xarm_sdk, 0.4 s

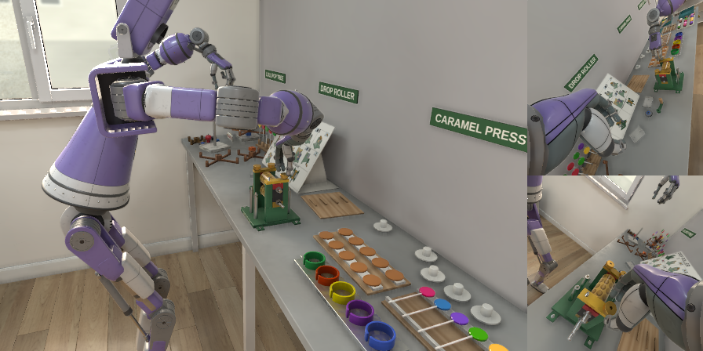R 492 -176 189, 0 -1 -100, -8 100 -1, 35, tips 15 22 124, 24 72 126, 6 72 125, -10 40 66. L 420 351 395, 0 0 -100, -77 64 0, 34, tips 15 -22 124, 24 -71 125, 6 -71 125, -10 -40 66. Base. Camera 42 -1222 592, 32 88 -35, 94 -34 1
right.set_servo_cartesian([492.3, -175.8, 189.5, -179.7, 0.0, -175.6])
right.set_gripper_position(306)
right.move_thumb(14.8, 22.3, 124.3)
right.move_index(23.6, 71.9, 125.8)
right.move_middle(6.4, 71.9, 125.1)
right.move_ring(-9.8, 40.2, 66.1)
left.set_servo_cartesian([419.6, 351.1, 394.8, 179.9, 0.1, -129.4])
left.set_gripper_position(298)
left.move_thumb(15.4, -22.2, 124.0)
left.move_index(23.7, -70.8, 125.2)
left.move_middle(6.3, -70.8, 124.8)
left.move_ring(-10.0, -40.1, 65.9)
base.move(0.0, 0.0, 0.0)

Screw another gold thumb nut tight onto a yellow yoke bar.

right.set_servo_cartesian([492.7, -174.5, 181.3, -179.6, -0.1, -120.7])
right.set_gripper_position(308)
right.move_thumb(15.3, 22.9, 124.3)
right.move_index(23.5, 72.2, 125.8)
right.move_middle(6.4, 71.7, 125.0)
right.move_ring(-9.8, 40.2, 66.2)
left.set_servo_cartesian([419.8, 351.5, 394.6, 179.9, 0.0, -129.4])
left.move_thumb(15.3, -22.3, 124.0)
left.move_index(23.7, -71.0, 125.1)
left.move_middle(5.8, -71.4, 124.8)
left.move_ring(-9.9, -40.2, 65.1)
base.move(0.0, -0.2, 0.0)
